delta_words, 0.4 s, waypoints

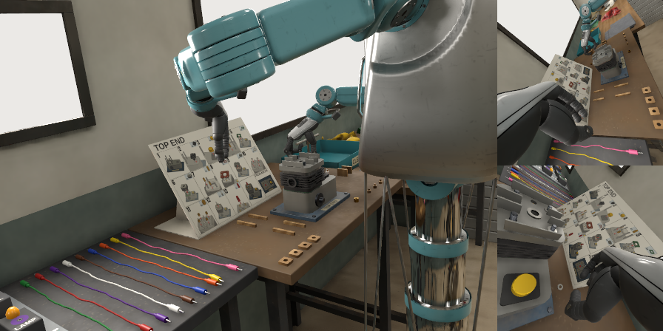R 138 375 1389, 0 100 -1, -99 0 -12, 15, tips 18 26 107, 17 68 108, 7 43 74. L -84 222 936, 0 100 0, -5 0 -100, 18, tips 15 -30 124, 21 -63 126, 4 -63 126. Base. Camera 498, -3 26 96, 99 10 0

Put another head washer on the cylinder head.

R down 26 near 1 tipaway 0 close 1i500500500m500500500 L right 0 open 1t500500500i500500500m500499500
